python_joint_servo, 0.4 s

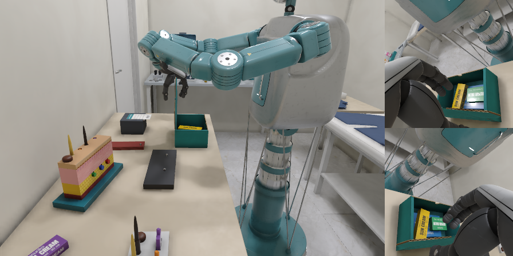R joints 76 28 -57 64 103 -108 -105, 494 -175 1048, 8 11 -99, -79 62 1, 40, tips 15 20 124, 21 74 125, 4 75 125. L joints 74 19 -53 64 98 -107 -99, 494 111 1047, 8 -11 -99, 79 62 0, 64, tips 15 -7 124, 21 -86 125, 4 -86 125. Torso joints 370. Base. Camera 451 1059 1293, -3 -93 -37, -100 2 3
right.servo_j([1.321, 0.484, -1.002, 1.123, 1.804, -1.882, -1.834])
right.gripper.move(0.040)
right.move_thumb(0.015, 0.020, 0.124)
right.move_index(0.021, 0.074, 0.125)
right.move_middle(0.004, 0.075, 0.125)
left.servo_j([1.290, 0.330, -0.929, 1.110, 1.705, -1.868, -1.731])
left.gripper.move(0.064)
left.move_thumb(0.015, -0.007, 0.124)
left.move_index(0.021, -0.086, 0.125)
left.move_middle(0.004, -0.086, 0.125)
torso.move(0.370)
base.move(0.000, 0.000, 0.000)

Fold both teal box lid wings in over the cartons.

right.servo_j([1.326, 0.489, -1.038, 1.112, 1.818, -1.857, -1.854])
right.gripper.move(0.033)
right.move_thumb(0.015, 0.025, 0.124)
right.move_index(0.021, 0.070, 0.125)
right.move_middle(0.004, 0.070, 0.125)
left.servo_j([1.291, 0.338, -0.963, 1.106, 1.721, -1.842, -1.745])
left.gripper.move(0.056)
left.move_thumb(0.015, -0.013, 0.124)
left.move_index(0.021, -0.080, 0.125)
left.move_middle(0.004, -0.081, 0.125)
